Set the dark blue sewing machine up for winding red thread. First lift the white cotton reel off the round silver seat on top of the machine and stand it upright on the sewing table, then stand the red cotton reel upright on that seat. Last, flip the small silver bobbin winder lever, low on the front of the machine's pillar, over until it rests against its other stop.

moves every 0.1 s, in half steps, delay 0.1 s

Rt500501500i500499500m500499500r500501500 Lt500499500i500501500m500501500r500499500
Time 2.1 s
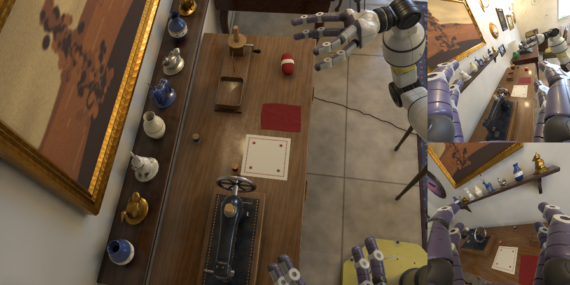C564 R549784475403507477482541589202t529383735i529616735m471616735r471384735e665890486 L535745287473507596589539522202t529617735i529383734m471383734r471617734e577817120

R488504497t500512500i500488500m500488500r500512500 L496506504500498498500t500488500i500512500m500512500r500488500
R469512492 L489516513498496496500i500512500m500512500
R445526484t500510500i500489500m500489500r500511500 L478532525493492490500t500489500i500511500m500511500r500489500
R426542473502500498500t500506499i500490499m500490499r500510499 L466548536491486485500t500494500i500511500m500511500r500489500
R420556465504500498500t500505500i500489500m500489500r500511500 L463552542489482481500t500495500i500511500m500511500r500489500
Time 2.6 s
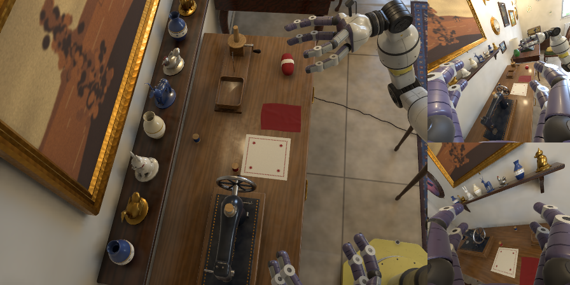C564 R541787472403508476481541589182t529396735i529603735m471603735r471397735e665891485 L531749290470511595590535525182t529604735i529396735m471396735r471604735e576816121

R423568457508498495500t500506500i500489500m500489500r500511500 L463554542489478479500t500495500i500511500m500511500r500489500
R433578454510498493500t500507500i500488500m500488500r500512500 L463552540486476477500t500493500i500511500m500511500r500489500
R443582452509498491500t500508500i500489500m500489500r500511500 L467548540486476477500t500492500i500511500m500511500r500489500
R451586449511496491500t500508500i500489500m500489500r500511500 L466546538487476479500t500492500i500511500m500511500r500489500
R457590449513494489500t500509500i500489500m500489500r500511500 L466548538489474481500t500492500i500511500m500511500r500489500
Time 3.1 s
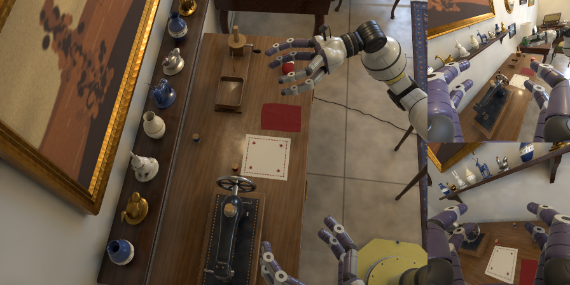C564 R522807461404516476482535592152t529407735i529585735m471585735r471415735e665893484 L521764301457528586590519539153t529593735i529414735m471414735r471586735e569806129

R463590450513494487500t500509500i500488500m500488500r500512500 L464548538489474481500t500492500i500511500m500511500r500489500
R465590450515494487500t500509500i500489500m500489500r500511500 L464546538489474481500t500491500i500512500m500512500r500488500
R463594450517492485500t500509500i500488500m500488500r500512500 L465548542489472481500t500491500i500512500m500512500r500488500
R463594452517492485500t500510500i500488500m500488500r500512500 L465550542491472483500t500490500i500512500m500512500r500488500
R461592454517490483500t500510500i500488500m500488500r500512500 L463554544491472485500t500490500i500512500m500512500r500488500
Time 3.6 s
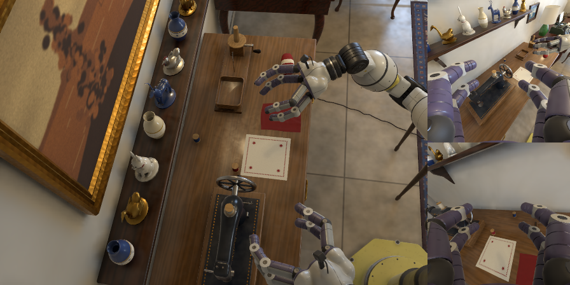C564 R512832447408531474481523595122t529421735i529568735m471568735r471432735e668893484 L511778311446544572582507557123t529580735i529431735m471431735r471569735e561796144

R461590454517490483500t500510500i500488500m500488500r500512500 L459558545491470485500t500490500i500512500m500512500r500488500
R457592453517488481500t500510500i500488500m500488500r500512500 L455562551491470485500t500491500i500512500m500512500r500488500
R457588451517488483500t500511500i500488500m500488500r500512500 L455562553491472487500t500489500i500512500m500512500r500488500
R456586447519488483500t500512500i500488500m500488500r500512500 L453566553493474488500t500488500i500512500m500512500r500488500e476480588
R456584447517488483500t500512500i500488500m500488500r500512500 L453566553493476490500t500488500i500512500m500512500r500488500
